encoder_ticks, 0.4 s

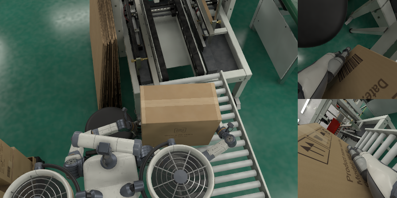R joints -20 52 79 62 -72 94 -154, 278 -555 818, 57 82 -9, 78 -57 -26, 29, tips 56 104 74, 27 144 97, 4 153 102, -17 145 97, -40 123 85. L joints 51 2 -80 93 48 -59 164, 349 -245 640, -4 -97 -26, -25 -24 94, 0, tips 63 -98 79, 23 -81 105, 5 -84 111, -13 -79 106, -32 -69 91. Torso joints 326. Camera -412 -123 2335, 49 -8 -87, -18 -98 -1
1823,2643,2943,2751,1227,3123,301,29,56,104,74,27,144,97,4,153,102,-17,145,97,-40,123,85,2633,2075,1139,3103,2593,1382,3913,0,63,-98,79,23,-81,105,5,-84,111,-13,-79,106,-32,-69,91,326

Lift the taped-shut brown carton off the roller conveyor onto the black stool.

1825,2658,2942,2723,1236,3134,312,30,55,104,75,26,143,97,4,153,101,-17,144,98,-40,122,85,2667,2048,1148,3114,2605,1327,3925,0,66,-91,84,22,-80,105,5,-84,111,-13,-78,105,-31,-67,90,326
